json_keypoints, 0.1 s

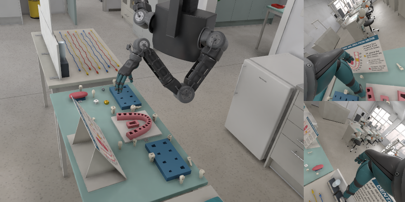R 202 -736 651, 0 0 -100, 100 0 0, 96, tips 15 -12 123, 21 106 124, 4 106 125, -13 107 122. L 458 -42 335, 0 0 -100, -100 0 0, 96, tips 15 12 123, 21 -106 124, 4 -106 125, -13 -107 122. Base. Camera 1443 750 1082, -71 -44 -55, -58 81 9
{"right": {"points": [202.1, -735.5, 770.7, 144.2, -735.6, 650.7, 260.2, -735.6, 650.8], "thumb": [14.9, -12.0, 123.1], "index": [21.1, 105.6, 124.2], "middle": [3.9, 106.3, 125.3], "ring": [-12.5, 106.7, 121.6]}, "left": {"points": [457.7, -42.1, 455.3, 399.7, -42.1, 335.3, 515.7, -42.1, 335.2], "thumb": [15.0, 12.0, 123.1], "index": [21.1, -105.6, 124.2], "middle": [4.0, -106.2, 125.3], "ring": [-12.6, -106.9, 121.5]}, "base": [0.0, 0.0, 0.000]}

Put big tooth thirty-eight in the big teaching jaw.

{"right": {"points": [202.3, -735.6, 770.2, 144.3, -735.6, 650.2, 260.3, -735.6, 650.2]}, "left": {"points": [457.7, -42.1, 450.3, 399.7, -42.1, 330.3, 515.7, -42.1, 330.3]}}
